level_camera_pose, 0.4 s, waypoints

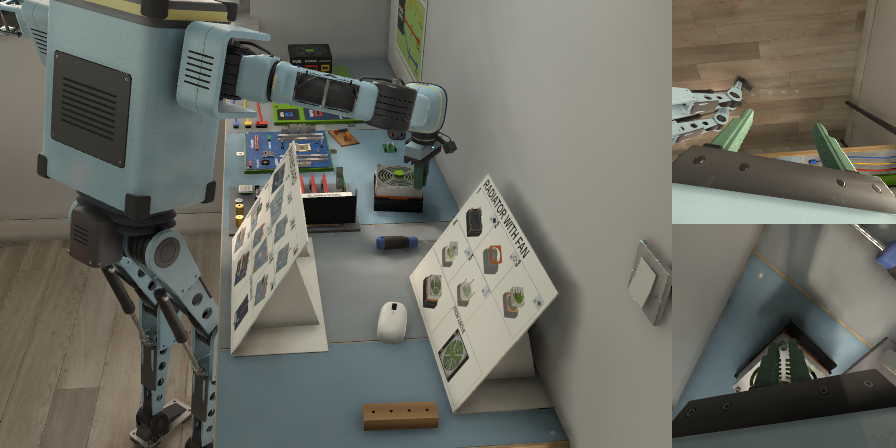R 236 945 1736, 0 100 0, -57 0 -82, 14. L -625 758 2076, -1 100 1, 20 -1 98, 82. Base. Camera 1021, 1 53 85, 100 -2 0
R559736684500600500443500418014 L344690769499600501520499598082 B500500500

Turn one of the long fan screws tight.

R559737684500600500401500486000 L344689769500600501520499598083
